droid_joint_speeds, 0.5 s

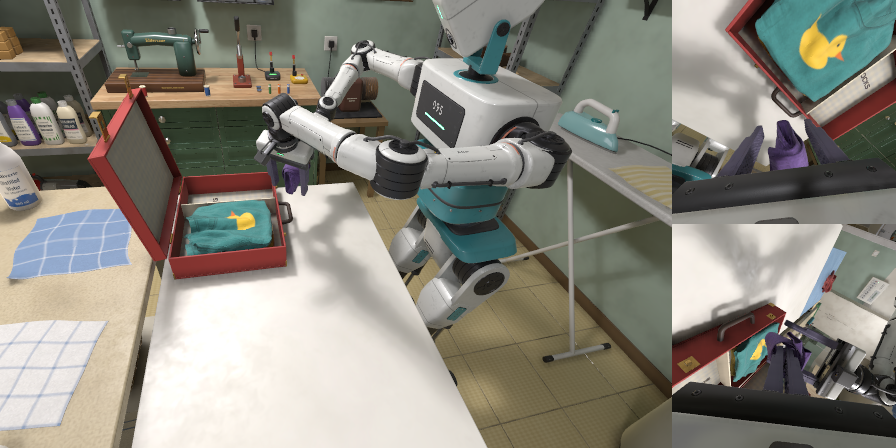R joints 92 75 -115 125 151 -4 171, 470 -120 173, 52 78 -34, -15 48 87, 4. L joints 93 7 -90 67 -72 78 115, 493 -81 147, -12 -33 -94, 83 -55 9, 75. Torso joints 345. Base. Camera 618 729 681, -24 -74 -63, -96 26 7

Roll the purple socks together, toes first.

[0.00, 0.00, 0.00, 0.00, 0.00, 0.00, 0.00, 1.00, 0.00, 0.00, 0.00, 0.01, 0.00, 0.00, 0.01, 0.41, 0.000, 0.000, 0.000, 0.000]
